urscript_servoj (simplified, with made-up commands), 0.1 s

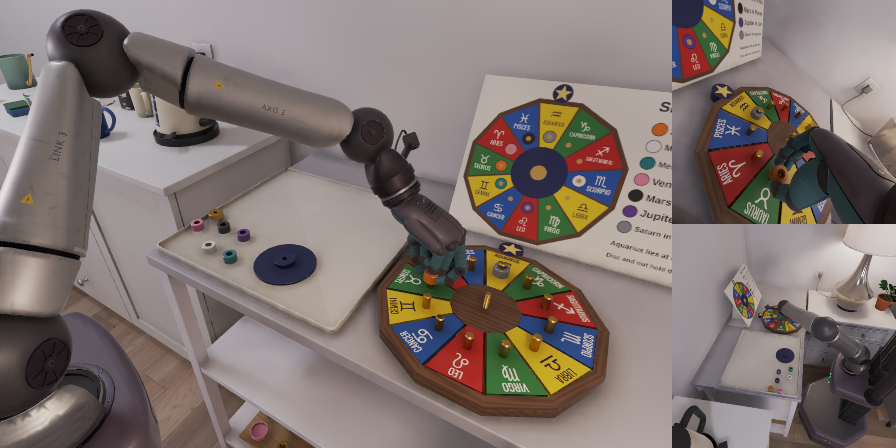R joints -36 48 -68 94 17 42 50, 563 -172 58, 0 -1 -100, 26 -97 1, 19, tips 15 28 125, 24 62 126, 6 62 126, -10 41 59, -21 40 54. Torso joints 470. Base. Camera 133 -420 462, 56 62 -55, 73 -69 -3
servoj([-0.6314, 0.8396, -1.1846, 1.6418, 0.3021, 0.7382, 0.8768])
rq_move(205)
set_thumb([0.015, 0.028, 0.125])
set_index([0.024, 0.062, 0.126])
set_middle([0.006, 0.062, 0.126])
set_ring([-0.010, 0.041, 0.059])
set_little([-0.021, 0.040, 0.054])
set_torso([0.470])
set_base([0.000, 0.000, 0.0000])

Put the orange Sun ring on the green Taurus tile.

servoj([-0.6268, 0.8499, -1.1740, 1.6491, 0.3084, 0.7215, 0.8799])
rq_move(244)
set_thumb([0.015, 0.035, 0.123])
set_index([0.023, 0.058, 0.125])
set_middle([0.006, 0.059, 0.125])
set_base([0.000, 0.000, -0.0001])
